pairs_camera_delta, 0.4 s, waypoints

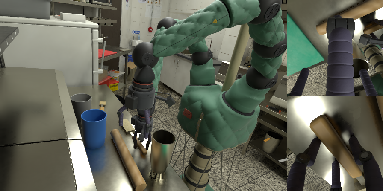R -11 236 851, -10 91 41, -89 10 -45, 52. L -20 109 601, -10 91 41, -45 -41 79, 102. Camera 579, 10 -91 -41

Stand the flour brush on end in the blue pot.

R: position x=+0 y=+1 z=+0 rotation rx=+0.0 ry=-0.1 rz=+0.0 grip=-52 | L: position x=+0 y=+0 z=+0 rotation rx=-0.1 ry=+0.0 rz=+0.0
